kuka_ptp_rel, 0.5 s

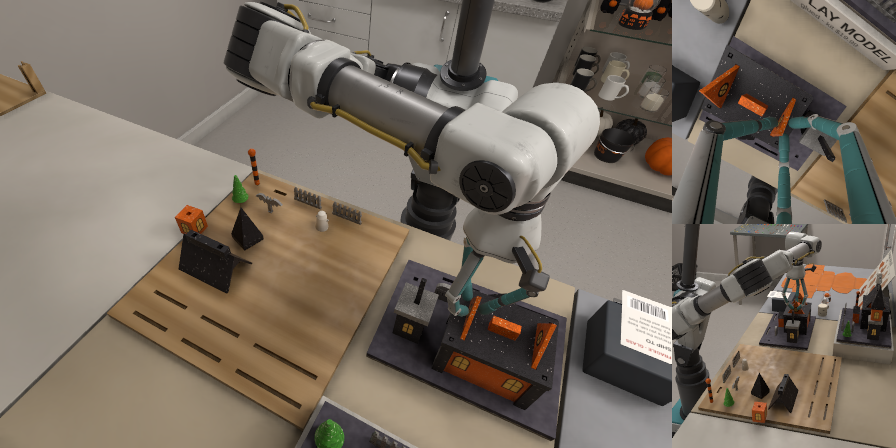R joints 137 5 -99 80 -56 88 -19, 491 159 149, 0 4 -100, 4 -100 -4, 17, tips 0 -16 199, 12 7 199, -12 8 199. Torso joints 169. Base. Camera 857 118 651, -61 -30 -74, -46 89 1

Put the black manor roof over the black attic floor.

PTP_REL {A1 1.39, A2 -0.32, A3 1.08, A4 -2.17, A5 1.16, A6 2.34, A7 -0.88}
GRIP(27.1)
SET_thumb({thumb_x 0.0, thumb_y -6.8, thumb_z 1.0})
SET_index({index_x 6.3, index_y 2.8, index_z 0.2})
SET_middle({middle_x -5.3, middle_y 3.1, middle_z 0.8})
